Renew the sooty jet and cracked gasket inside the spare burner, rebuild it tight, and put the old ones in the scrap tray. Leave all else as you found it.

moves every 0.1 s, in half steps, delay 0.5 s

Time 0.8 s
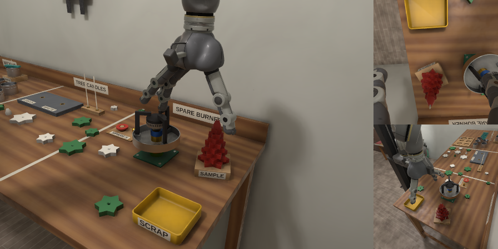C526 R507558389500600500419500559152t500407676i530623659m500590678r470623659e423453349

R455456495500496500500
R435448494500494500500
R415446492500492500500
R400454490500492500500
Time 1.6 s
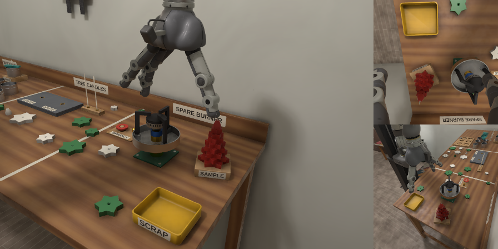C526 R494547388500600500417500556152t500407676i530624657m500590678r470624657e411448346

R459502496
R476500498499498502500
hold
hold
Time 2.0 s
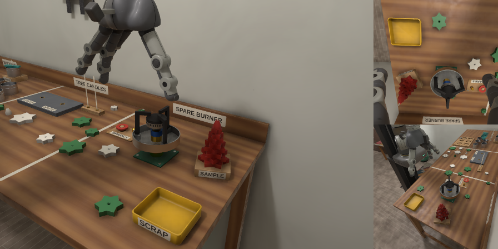C526 R473540386501600501414501551152t500407676i530624657m500590678r470625657e390444340

hold
hold
R497500498
R495500497
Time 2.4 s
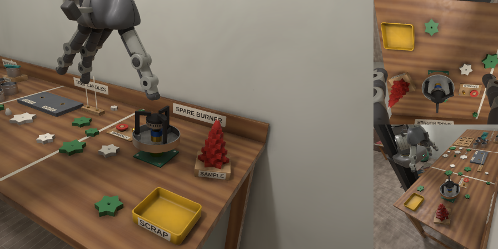C526 R465540385501600500412501548152t500407676i530624657m500590678r470625657e382444337

hold
hold
hold
R500500509504508500500t500505500m500495500
R500498521508518498500t500512500m500488500
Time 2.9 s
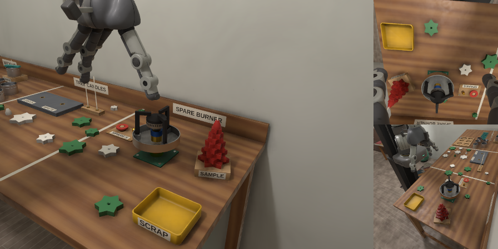C526 R465540385501600500412501548152t500407676i530624657m500590678r470625657e382444337

R501498539513534493500t500511500m500489500
R499500559517548489500t500510499m500490499
R500502566519552486500t500508499m500490499
R500502566519552483500t500507500m500489500
R499502564519552483500t500506500m500488500
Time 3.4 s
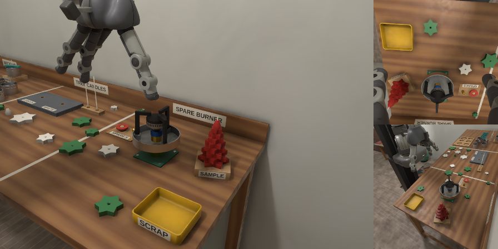C526 R465540386501600501414500550152t500409676i530624657m500589678r470625657e382444337

R499508559517546482500t500507500m500488500
R499518552511540483500t500507500m500488500
R499522547509536484500t500508499m500488500
R500524546509534484500t500508499m500488500
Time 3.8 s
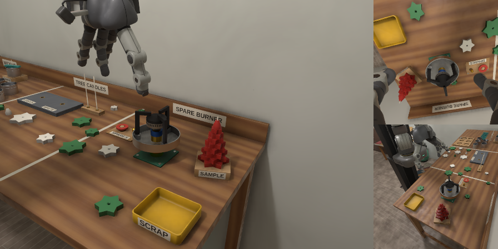C526 R466540398510599511435498576127t500422676i530624657m500573678r470625657e380444337

R499536543508532486500t500509500m500488500
R498552536505526487500t500509500m500488500
R499560531504522489500t500510500m500488500
R497566521503514490500t500510500m500488500
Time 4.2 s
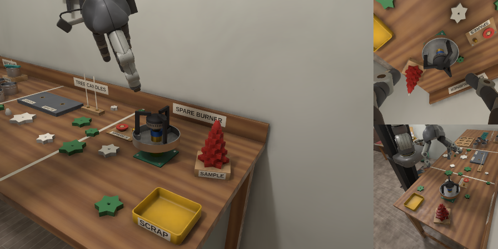C526 R467542411527595515466495594105t500430676i530625657m500559678r470625657e379444337

R498568508501506494500t500510500m500488500
R497552501t500512500m500488500
R497534498t500512500m500489500
R497516498t500512500m500495500
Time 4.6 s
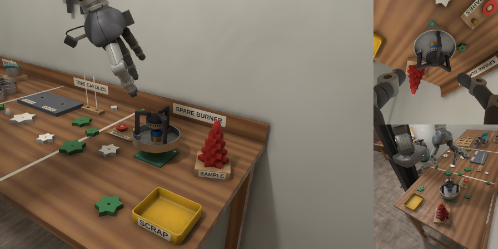C526 R467551421539591511489493599082t500439676i530625657m500544678r470625657e386444342

Rt500512500m500496500
Rt500512500
Rt500512500
Rt500501499m500498499
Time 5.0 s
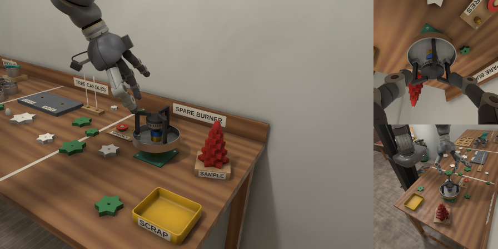C526 R467564424544589509496493600055t500451676i530625657m500530678r470625657e395445347

Rt500508497i500496503m500485495r500496503
R501506498t500505500i500501500m500501500r500501500e518502501
R503520499t500503501i500501499m500504502r500501499
R504530500500502500500t500502501m500507502
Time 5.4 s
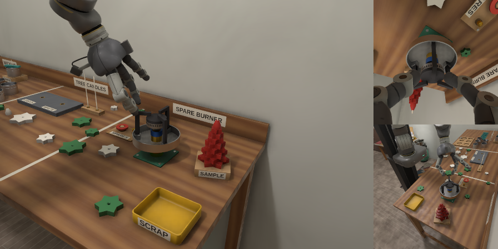C526 R467566424544589509495492600035t500465676i530625657m500523678r470625657e397445348

R502532501t500504499i500499501m500494498r500499501
R500524500t500502500i500501500m500501500r500501500
R498512499
hold
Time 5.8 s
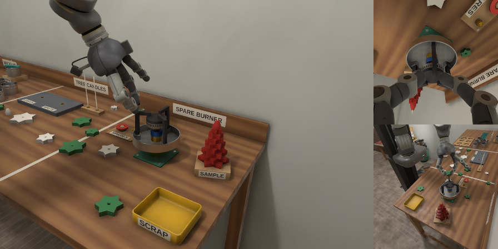C526 R467566424544589509495492600019t500473675i530623658m500515676r470623658e398445348

hold
Rt500504500m500496500
hold
Rt500504500m500495500
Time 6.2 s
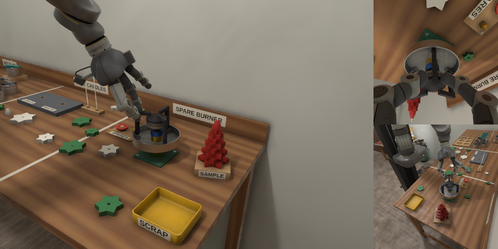C526 R468573424544589508496492600019t500475675i530624657m500518677r470624657e403447350

Rt500504500m500495500
Rt500504500m500495500
Rt500504500m500495500
Rt500504500m500495500
Rt500504500m500495500
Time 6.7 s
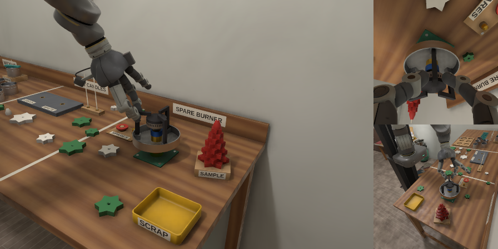C526 R468573424544589509496492600018t500478676i530625657m500519678r470625657e403447350

Rt500499500m500499500
Rt500506497i500497502m500489495r500497502
Rt500515493i500494505m500477487r500494505
Rt500523489i500493506m500467480r500493506
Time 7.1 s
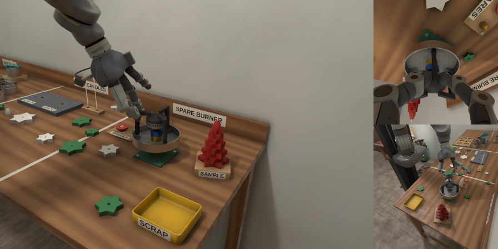C526 R468573424544589509496492600008t500482676i530625657m500514678r470625657e403447350

R497496498i500492506m500469482r500492506
R497484498i500492506m500469482r500492506
R498474499i500492506r500492506
R498468499i500492505r500492505
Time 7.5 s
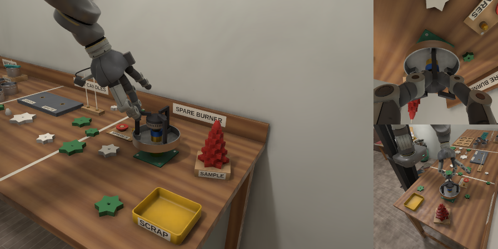C526 R468573424544589509496492600003t500484675i530623658m500510678r470623658e403447350

R497468498i500492505r500492505
R496470495501502503500i500492505r500492505
R493480484500504509500i500492505r500492505
R484490466500508521500i500492504r500492504
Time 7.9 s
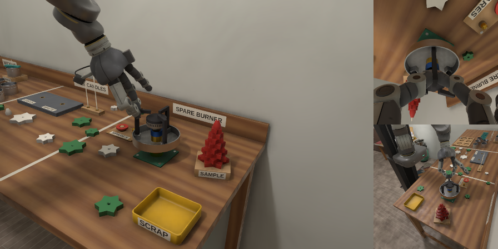C526 R468571424544589509496492600001t500485675i530614666m500510677r470614666e402446350

R474496449501514530500
R464498432503518540500
R460500423503520548500i500497501r500497501
R455502409508524555500
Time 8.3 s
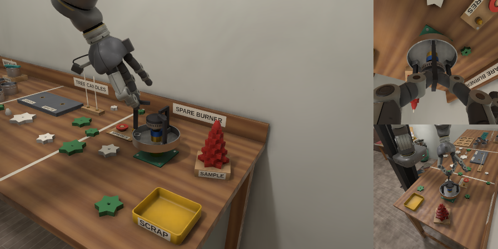C526 R468564423543590508497492600001t500485675i530604672m500510677r470604672e397445347

R446502392512530564500
R439510384518532570500
R440524385521530569500
R447546397522526560500
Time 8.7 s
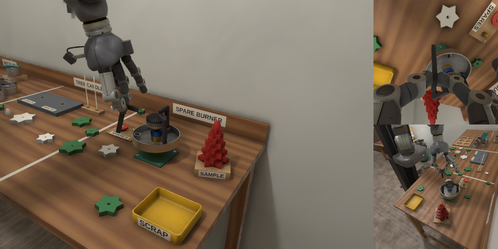C526 R461564411520598506510492599001t500485675i530597675m500510677r470597675e392444344

R455568416521522548500
R467588440514516533500
R479602463507510520500e620536468
R487596482
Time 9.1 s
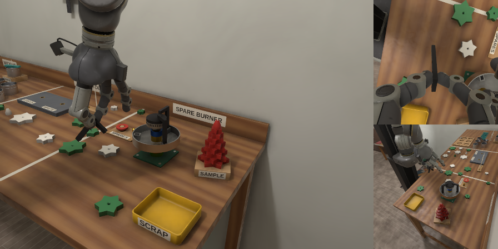C526 R448565388475595518535491593001t500485675i530595676m500510677r470595676e390444340

R495576493499502502500
R497554498498500499500
R498536499
R498520499
